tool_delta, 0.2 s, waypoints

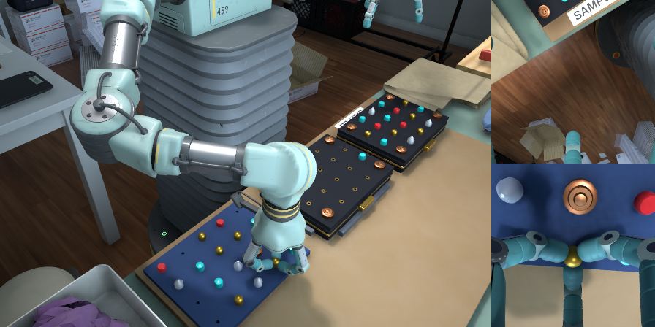R 59 620 444, 0 100 0, 93 0 37, 11, tips 0 -13 132, 12 6 132, -12 6 132. L 354 357 1014, 0 100 0, -70 0 -72, 142, tips 0 82 147, 71 -41 147, -71 -41 147. Base. Camera 661, 0 64 76, 100 -1 0

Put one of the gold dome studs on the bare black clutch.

R504505468500500500489t500504497i494497496m507496495 L500500500500500500500 B500500500
